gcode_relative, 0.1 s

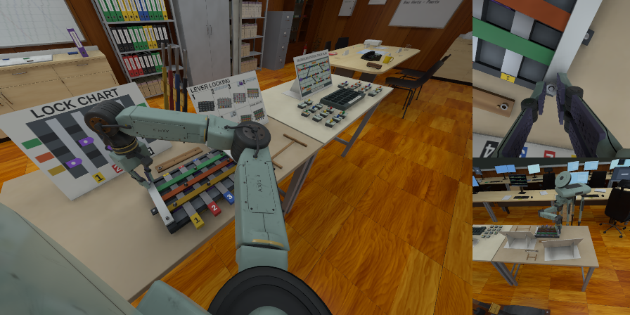R 406 478 71, 0 0 -100, -100 2 0, 15. Base. Camera 230 37 513, 65 32 -68, 44 -90 0

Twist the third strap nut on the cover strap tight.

G91 G1 X0.0 Y0.0 Z0.0 A0.0 B0.0 C0.0 S0.0
